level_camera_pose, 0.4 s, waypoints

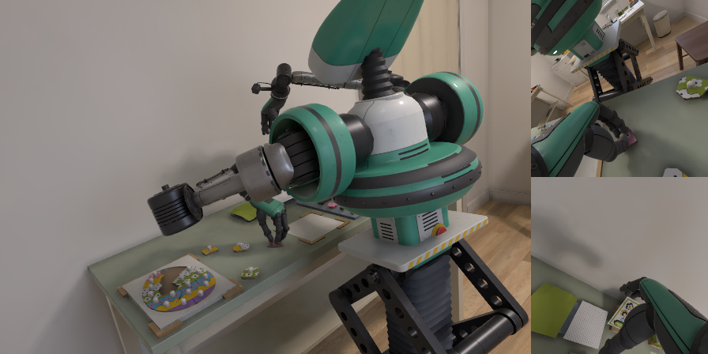R -11 231 1334, 0 100 0, -51 0 86, 96, tips 15 -12 123, 21 106 124, 4 106 125, -13 107 122, -28 104 102. L -55 481 991, -1 100 -1, -87 0 49, 7, tips 15 -35 125, 24 -57 126, 6 -57 126, -10 -41 66, -21 -39 59. Base. Camera 1354, -5 28 96, 99 17 0
R497558583500600500449500586096t500500500i500500500m500500500r500500500l500500500 L486620498499600499413500549007t500500500i500500500m500500500r500500500l500500500 B500500500

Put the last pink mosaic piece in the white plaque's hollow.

R497558584 L486619498500600499413500549000t501495499i500503499m500503499r500500496l500500497
